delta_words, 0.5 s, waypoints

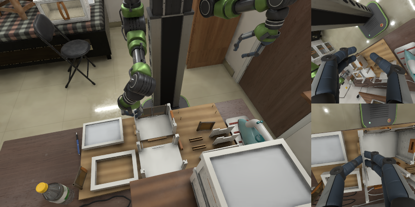R -110 662 432, 5 99 16, 98 -8 18, 0, tips 0 -7 144, 12 7 146, -12 8 146. L 384 478 651, -46 87 20, 70 49 -52, 31, tips 0 25 145, 12 -24 147, -12 -24 146. Base. Camera 842, -1 80 60, 100 1 0

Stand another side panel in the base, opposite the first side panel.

R down 63t500529482i500471482m500472483 L right 0 tipaway 0 close 1t500500500i500500500m500499501 B500500500
